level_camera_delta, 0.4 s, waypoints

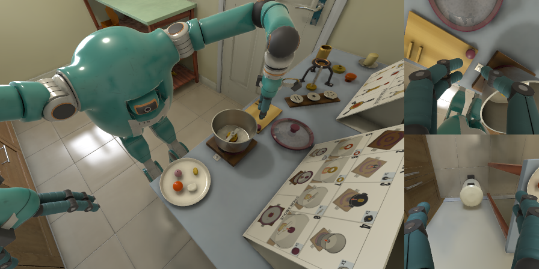R -301 369 67, 0 100 0, 72 0 69, 126, tips 0 -75 146, 12 74 147, -12 74 147. L 190 453 450, 1 100 0, -33 0 -94, 27, tips 0 23 145, 12 -21 146, -12 -22 147. Base. Camera 1422, -4 79 62, 100 5 0

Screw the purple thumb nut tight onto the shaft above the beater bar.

R500500500 L503554502499447501500t500502500i500498500m500498499 B500500500
